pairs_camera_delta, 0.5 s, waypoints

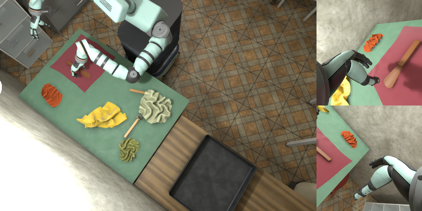R -678 -430 1223, 2 25 97, -57 80 -20, 81, tips 13 -10 103, 18 89 104, 3 90 105. L -468 -202 1247, 0 25 97, 72 -67 17, 40, tips 12 -13 105, 18 -65 105, 3 -65 106. Base. Camera 1245, -1 -25 -97

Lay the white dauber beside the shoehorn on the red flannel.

R: position x=+0 y=+0 z=+0 rotation rx=+0.1 ry=-0.1 rz=+0.0 | L: position x=+132 y=+115 z=-37 rotation rx=+0.1 ry=+8.6 rz=+32.2 grip=-1 thumb thumb_x=+0 thumb_y=+0 thumb_z=+0 index index_x=+0 index_y=+0 index_z=+0 middle middle_x=+0 middle_y=+0 middle_z=+0 | base forward=+0 left=+0 turn_left=+0.0
